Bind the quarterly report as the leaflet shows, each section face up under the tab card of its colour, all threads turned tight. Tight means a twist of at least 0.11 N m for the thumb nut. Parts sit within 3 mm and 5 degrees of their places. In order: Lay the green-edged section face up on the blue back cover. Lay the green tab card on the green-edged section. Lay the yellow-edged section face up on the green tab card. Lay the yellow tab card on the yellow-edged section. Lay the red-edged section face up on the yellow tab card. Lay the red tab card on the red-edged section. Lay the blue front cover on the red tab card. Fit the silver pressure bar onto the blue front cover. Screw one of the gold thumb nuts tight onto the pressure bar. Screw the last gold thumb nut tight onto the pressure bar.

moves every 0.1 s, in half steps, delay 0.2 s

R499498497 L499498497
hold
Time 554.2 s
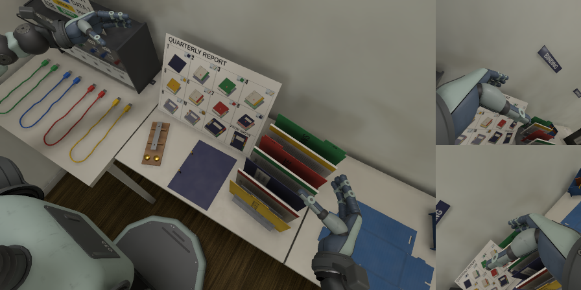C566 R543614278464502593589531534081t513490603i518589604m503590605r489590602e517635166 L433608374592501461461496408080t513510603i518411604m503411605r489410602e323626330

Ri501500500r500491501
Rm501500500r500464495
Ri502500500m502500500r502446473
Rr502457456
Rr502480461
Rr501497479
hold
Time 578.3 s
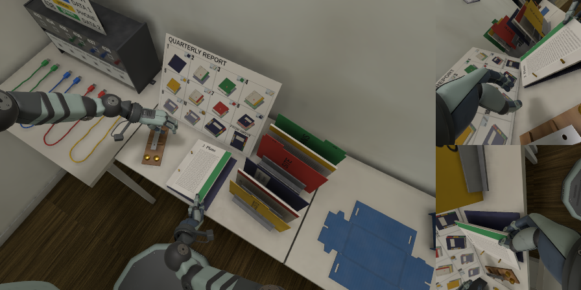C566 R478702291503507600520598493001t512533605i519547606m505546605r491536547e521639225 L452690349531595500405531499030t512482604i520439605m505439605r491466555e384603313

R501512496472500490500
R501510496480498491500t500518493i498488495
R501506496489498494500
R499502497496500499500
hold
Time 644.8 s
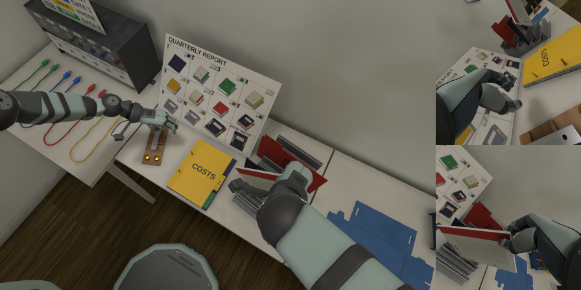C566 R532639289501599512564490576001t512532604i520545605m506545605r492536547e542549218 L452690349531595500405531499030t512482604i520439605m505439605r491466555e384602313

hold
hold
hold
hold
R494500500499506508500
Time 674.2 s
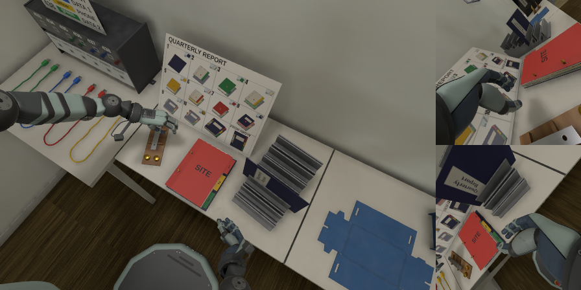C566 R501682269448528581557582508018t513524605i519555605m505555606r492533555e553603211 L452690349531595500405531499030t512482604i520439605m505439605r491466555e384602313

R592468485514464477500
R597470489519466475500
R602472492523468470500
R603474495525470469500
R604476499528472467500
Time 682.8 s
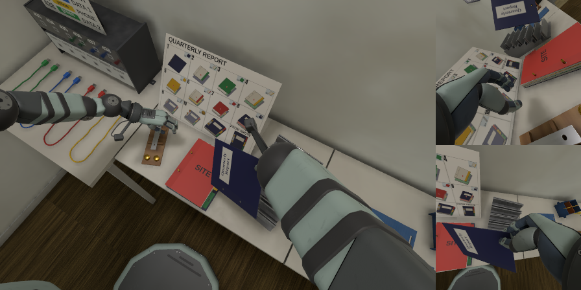C566 R519640295449586511584546529000t513534604i519544605m505543605r492535547e529542229 L452690349531595500405531499030t512482604i520439605m505439605r491466555e384602313

R465522492497536535500
R463524492497538533500
R461528491502540532500
R461532489504540531500
R460536488507540528500
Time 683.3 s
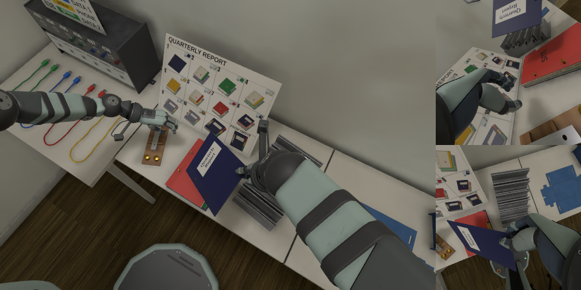C566 R508645294430566529568573498000t513534604i519544605m505543605r492535547e537550228 L452690349531595500405531499030t512482604i520439605m505439605r491466555e384602313

R457538490510542527500
R457542490513544523500
R457544490514544522500
R455546489516544520500
R455550489520546517500
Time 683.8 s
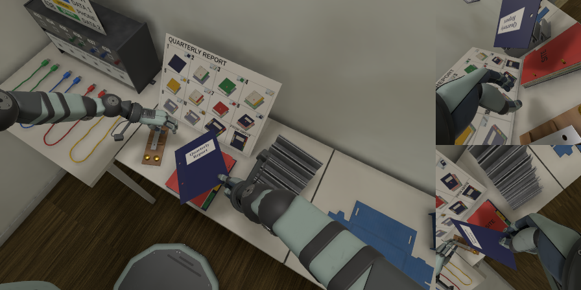C566 R497655293434544561542589481000t513534604i519544605m505543605r492535547e545564226 L452690349531595500405531499030t512482604i520439605m505439605r491466555e384602313

R455550491520546517500
R456548493520546517500t501517493i499492497r500501500
R458550492520544515500
R463554492521540512500
R471556492521534507500
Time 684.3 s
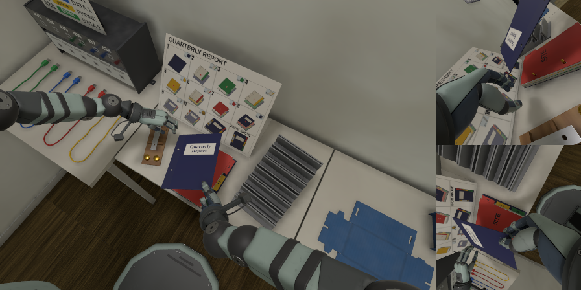C566 R485668292462522590517597484000t513534604i519544605m505543605r492536547e545587232 L452690349531595500405531499030t512482604i520439605m505439605r491466555e384602313

R479558495518528502500
R484558497520522496500
R489558496522518493500
R494544498517512493500
R498530499512506496500
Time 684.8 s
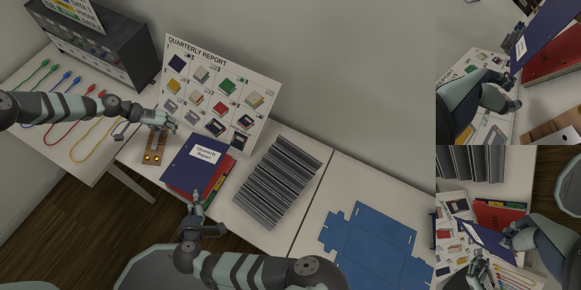C566 R479684291491503600509600498000t513533604i520543605m505543605r492536547e532614239 L452690349531595500405531499030t512482604i520439605m505439605r491466555e384602313

R501516498
R501504496503502499500
hold
hold
hold
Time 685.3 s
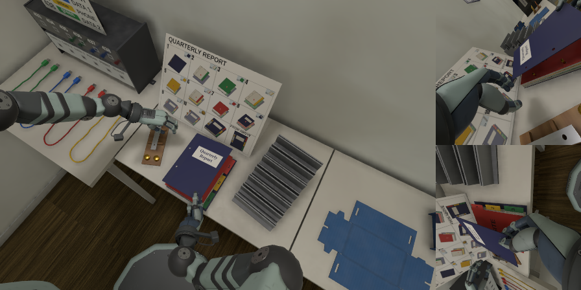C566 R478692291497495600513599506000t513533604i520543605m505543605r492536547e521624242 L452690349531595500405531499030t512482604i520439605m505439605r491466555e384602313

R499506497501500496500
R498516499503500492500
R496522499501500490500
R497522497501500490500
R499516497
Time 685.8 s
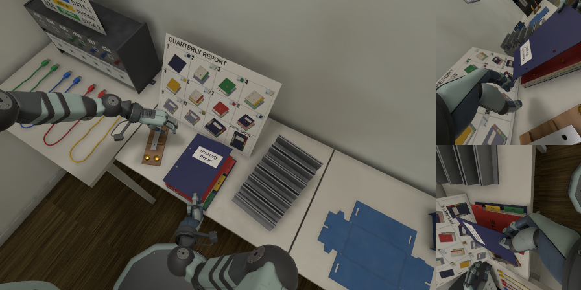C566 R478693291497494600516598507000t513533604i520543605m505543605r492536547e519625242 L452690349531595500405531499030t512482604i520439605m505439605r491466555e384602313

R499508497
hold
hold
hold
Rm500494497
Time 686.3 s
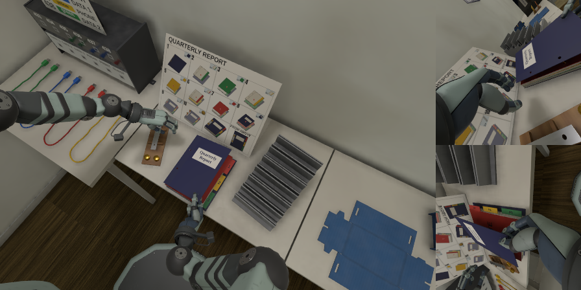C566 R477697292497494600521598507000t513533604i520543605m505543605r492536547e516628241 L452690349531595500405531499030t512482604i520439605m505439605r491466555e384602313

hold
hold
R501500496
R499502496500502500500
R499504496496502499500
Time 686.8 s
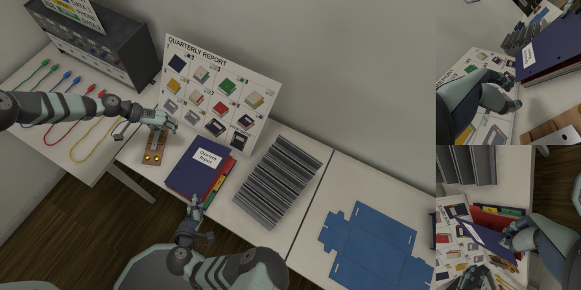C566 R477697292497494600521598507000t513533604i520543605m506543605r492536547e516628241 L452690349531595500405531499030t512482604i520439605m505439605r491466555e384602313

R499502496494502498500
R499500496491502495500
R499498497488502492500t502518492
R501496498490500492500
R499498497493500496500
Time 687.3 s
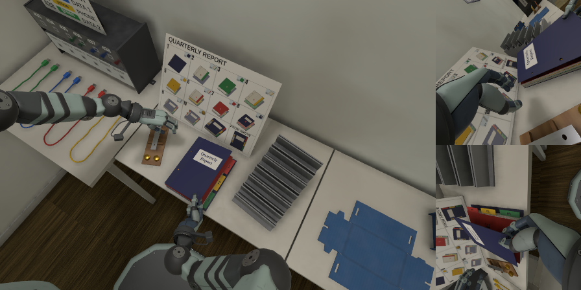C566 R477698291498498600523597502000t513533604i520543605m506543605r492536547e518628240 L452690349531595500405531499030t512482604i520439605m505439605r491466555e384602313

R499498497497500497500
hold
hold
hold
hold
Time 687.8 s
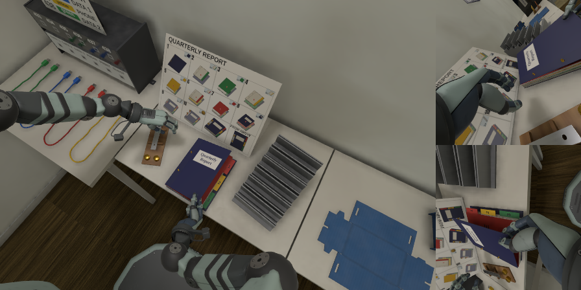C566 R477698291498504600527596496000t513534604i520543605m506543605r492536547e520628239 L452690349531595500405531499030t512482604i520439605m505439605r491466555e384602313

R501500496492500499500
R501502496482500498500
R501502496475500498500
R499504496472500497500
R501504498476500496500
R503502499484500499500
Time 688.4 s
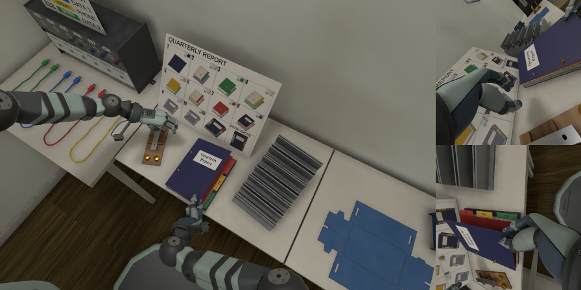C566 R477699291499519598529594482000t513534604i520544605m506543605r492536547e525631232 L452690349531595500405531499030t512482604i520439605m505439605r491466555e384602313

R503500499492500499500
hold
hold
hold
Re494514485
Re489526469
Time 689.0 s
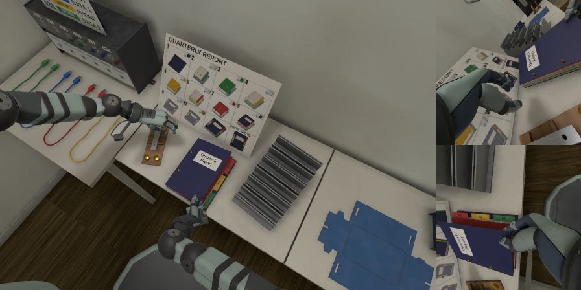C566 R477700291499529596530591472000t513534604i520544606m506543605r492536547e526637223 L452690349531595500405531499030t512482604i520439605m505439605r491466555e384602313

R499500496e487530464
Re482530464
Re479530463
Re476530464
R501500496500500500500t501513495i498493497m499495497e476528466 Lt500502500i500498500m500498500
